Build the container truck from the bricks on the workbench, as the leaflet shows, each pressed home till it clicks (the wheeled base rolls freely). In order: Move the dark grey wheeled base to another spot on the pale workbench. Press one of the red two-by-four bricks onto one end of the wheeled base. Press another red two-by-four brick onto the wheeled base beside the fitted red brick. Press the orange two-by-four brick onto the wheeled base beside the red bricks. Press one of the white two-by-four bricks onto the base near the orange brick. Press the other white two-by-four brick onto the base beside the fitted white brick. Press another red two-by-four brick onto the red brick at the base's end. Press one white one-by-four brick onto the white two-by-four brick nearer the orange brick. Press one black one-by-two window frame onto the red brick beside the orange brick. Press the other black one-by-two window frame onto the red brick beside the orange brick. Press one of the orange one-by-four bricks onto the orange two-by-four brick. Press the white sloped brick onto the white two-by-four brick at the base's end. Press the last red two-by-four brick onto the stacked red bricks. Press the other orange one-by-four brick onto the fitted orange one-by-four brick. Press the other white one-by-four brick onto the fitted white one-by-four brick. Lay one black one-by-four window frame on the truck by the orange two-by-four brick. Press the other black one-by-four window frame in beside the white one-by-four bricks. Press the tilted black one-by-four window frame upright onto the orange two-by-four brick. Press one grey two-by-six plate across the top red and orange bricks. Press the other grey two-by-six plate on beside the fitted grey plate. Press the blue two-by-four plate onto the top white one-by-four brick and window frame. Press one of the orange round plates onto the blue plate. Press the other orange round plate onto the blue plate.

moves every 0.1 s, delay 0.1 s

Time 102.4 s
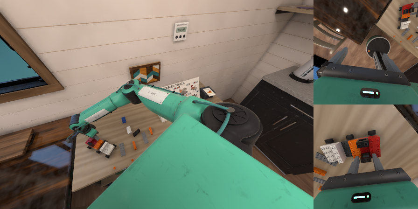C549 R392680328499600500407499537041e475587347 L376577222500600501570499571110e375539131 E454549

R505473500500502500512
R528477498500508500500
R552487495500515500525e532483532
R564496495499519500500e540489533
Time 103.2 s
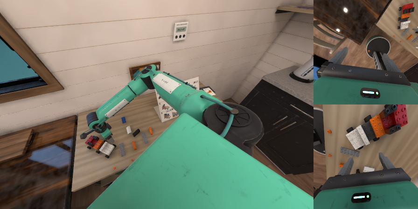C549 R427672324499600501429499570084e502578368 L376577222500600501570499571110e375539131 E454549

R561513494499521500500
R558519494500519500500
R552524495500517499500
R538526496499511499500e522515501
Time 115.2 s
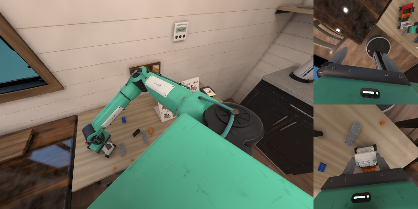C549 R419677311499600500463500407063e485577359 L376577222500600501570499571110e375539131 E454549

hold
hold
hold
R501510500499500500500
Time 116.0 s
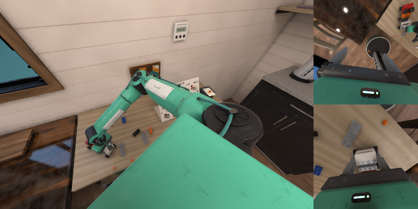C549 R419683311499600499463499407063e485581357 L376577222500600501570499571110e375539131 E454549

R502510499
R502514499
R502516499
hold
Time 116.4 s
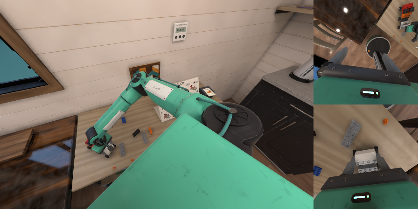C549 R418685311498600499463499407063e484583357 L376577223500600501570499571110e374539132 E454549

hold
R504515499
R504515499
hold
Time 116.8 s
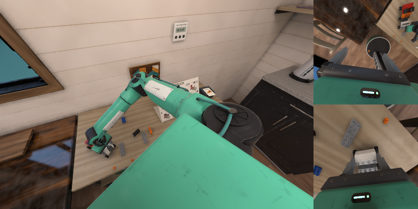C549 R418686311499600500463499407064e484582357 L375577223500600501570499571110e374539132 E454549

hold
hold
R503501499
R503494499499500500510
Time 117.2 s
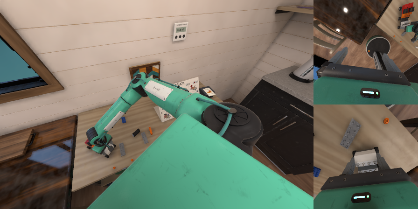C549 R418686311499600499463499407063e484583357 L376577223500600501570499571110e374539132 E454549

R502493500499500500509
hold
R502497499
R501496499
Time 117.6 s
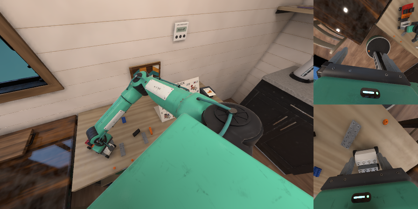C549 R419684311499600499463498407072e485582358 L376577222500600501570499571110e375539131 E454549

R501484500e498488502
R505472502
R528474509500504500500
R554484517500508500503
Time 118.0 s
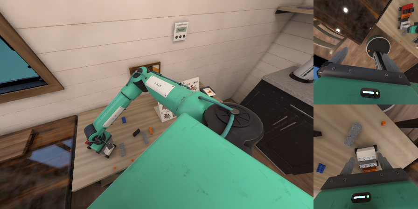C549 R421677311498600499462498407072e486577359 L376577222500600501570499571110e375539131 E454549

R567492521500509500500
R567498521499509499503
R567501521499510499500
R566502520500511499500
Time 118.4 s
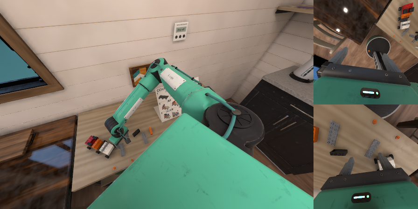C549 R448674320499600498450498413076e506572371 L376577222500600501570499571110e374539131 E454549

R565503520500511499500e560494514
R564504519500511499503e563498509
R563503519500511500500e573506503
R563503519500512500500e576506497
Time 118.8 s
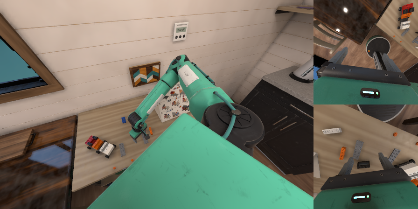C549 R476675328499600499436498423079e534571377 L376577222500600501570499571110e375539131 E454549

R564503520500512499500e580503491
R563504519500512499503e576499485
R563504519500512499500
R563503519500512499500
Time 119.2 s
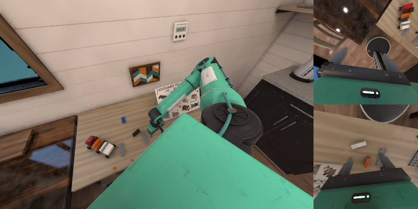C549 R502676337499600499423499436082e568572373 L376577222500600501570499571110e374539131 E454549

R563503519500512499500
R562503519501512500500
R561503518501511500500
R562503518500511499500
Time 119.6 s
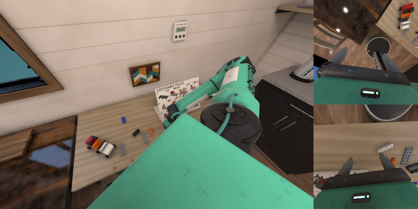C549 R529678346499600499413499451082e597565361 L376577223500600501570499571110e374539131 E454549

R562503519500512499500
R563502519500512500500
R562502519500511500500
R563503518501510499500
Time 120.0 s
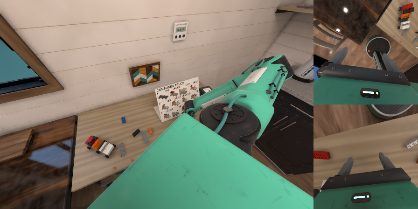C549 R556679354499600499406499467082e616557344 L375577223500600501570499571110e374539131 E454549

R562504518501510499500
R561504519500510500500
R560506519500509500500
R559508517501508499500
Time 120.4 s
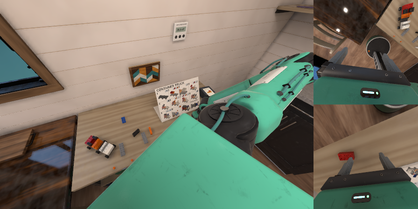C549 R582682363499600499402499482082e624550334 L375577223500600501570499571110e374539132 E454549

R547512513501506499500
R533513510500504500500
R516508505500502500500
R505502501
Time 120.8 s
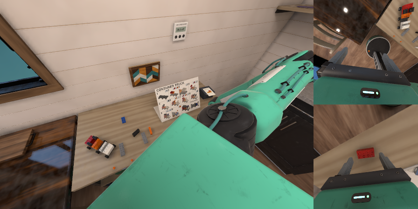C549 R600687369499600500401499490082e624549334 L375577223500600501570499571110e373539131 E454549

hold
hold
hold
hold
R500500498
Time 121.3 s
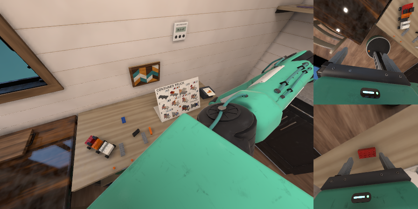C549 R601687369500600500400500490082e623549334 L375577223500600501570499571110e373539132 E454549

hold
hold
hold
R497505500500501500500e494502509
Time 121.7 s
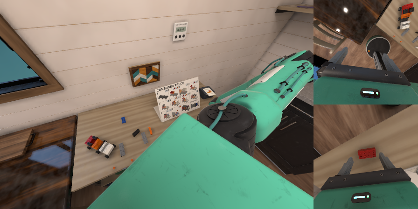C549 R600687368500600500401500490082e623549334 L375577223500600501570499571110e373539131 E454549

R496511501500502500500e489504516
R496515501e487507518
R499517500e487511518
R501516499e488510515
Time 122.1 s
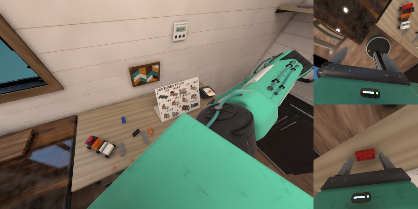C549 R599692369500600500400500492082e620551339 L375576223500600501570499571110e374539131 E454549

R501513499e490508512
R500507498
hold
hold
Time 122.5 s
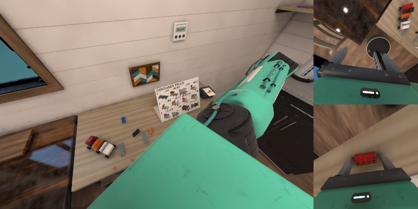C549 R599698368500600500400500492082e616555344 L375577223500600501570499571110e374539131 E454549

R500499500500500500468
hold
hold
R501499499
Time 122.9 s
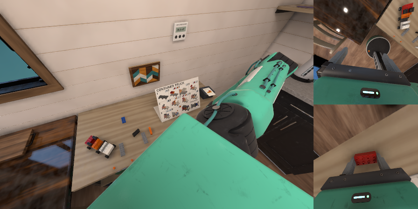C549 R599698369500600500400500492063e616555345 L375577223500600501570499571110e374539131 E454549

hold
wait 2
R490487497500499500500
R477475494500498500500
R459475491500496500500
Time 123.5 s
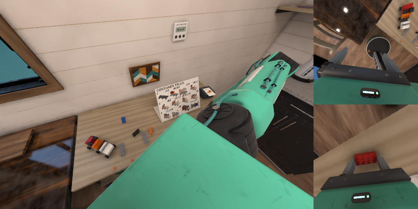C549 R598696368500600500400500491063e617553343 L375577223500600501570499571110e373539131 E454549

R445481488500493500500
R437486487500492500500
R436489487500492501500
R437491487500492501500
